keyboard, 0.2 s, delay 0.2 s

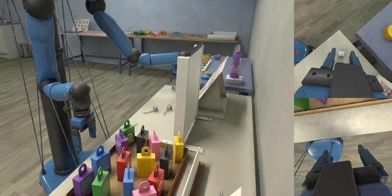R -255 517 786, 0 100 0, -33 0 -94, 94. L 201 480 1531, -15 82 55, 96 0 27, 46. Base. Camera 1301, 0 38 93, 100 0 0

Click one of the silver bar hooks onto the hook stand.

L> a1 f18 s1 q1
